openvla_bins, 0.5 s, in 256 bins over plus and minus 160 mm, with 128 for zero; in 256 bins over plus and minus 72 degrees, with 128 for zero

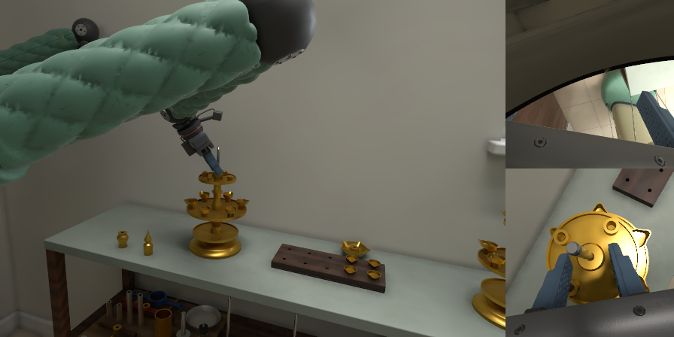R -107 -1 1008, 46 79 41, 37 25 -90, 41. L -600 -281 1273, -6 97 24, 66 22 -72, 110. Base. Camera 500, 6 -97 -24

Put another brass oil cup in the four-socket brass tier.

117 129 69 123 107 134 104 127 128 127 128 128 128 255 128 128 128
